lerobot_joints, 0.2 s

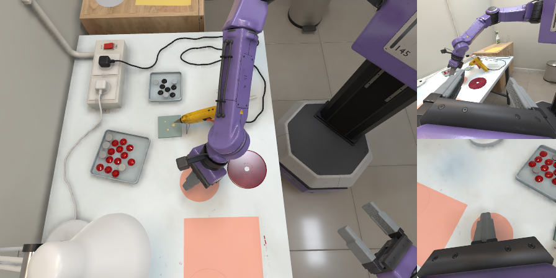R joints 104 31 51 77 59 51 58, 706 -240 64, 58 -11 -81, -19 -98 0, 0. L joints 114 32 26 83 70 -94 55, 515 104 179, -21 -98 -7, -91 22 -35, 94. Torso joints 663. Camera 758 -107 779, -24 -25 -94, -69 72 -1
{"right_j1.pos": 104.4, "right_j2.pos": 31.0, "right_j3.pos": 50.6, "right_j4.pos": 77.1, "right_j5.pos": 59.0, "right_j6.pos": 51.0, "right_j7.pos": 58.2, "right_grip.pos": 0, "left_j1.pos": 114.1, "left_j2.pos": 32.1, "left_j3.pos": 25.7, "left_j4.pos": 82.6, "left_j5.pos": 69.8, "left_j6.pos": -94.0, "left_j7.pos": 54.8, "left_grip.pos": 100, "t1.pos": 663.4}

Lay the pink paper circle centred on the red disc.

{"right_j1.pos": 99.0, "right_j2.pos": 27.9, "right_j3.pos": 51.7, "right_j4.pos": 68.6, "right_j5.pos": 60.5, "right_j6.pos": 47.3, "right_j7.pos": 56.4, "right_grip.pos": 0, "left_j1.pos": 114.1, "left_j2.pos": 32.1, "left_j3.pos": 25.7, "left_j4.pos": 82.6, "left_j5.pos": 69.8, "left_j6.pos": -94.0, "left_j7.pos": 54.8, "left_grip.pos": 100, "t1.pos": 663.4}
